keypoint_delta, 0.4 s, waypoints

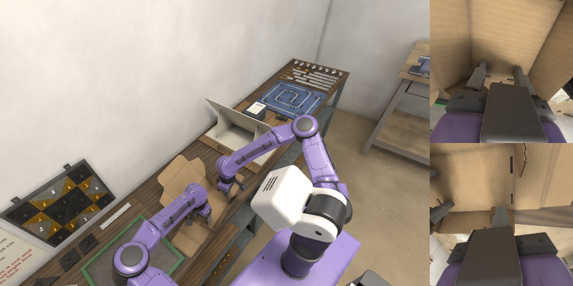R -24 928 546, -5 100 -6, 47 8 88, 0. L -143 961 452, 0 100 0, 84 0 -54, 62. Base. Camera 976, -6 72 69, 100 9 0

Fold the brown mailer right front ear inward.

R487498498505498490509499498 L500508501503499496496499501 B500500500
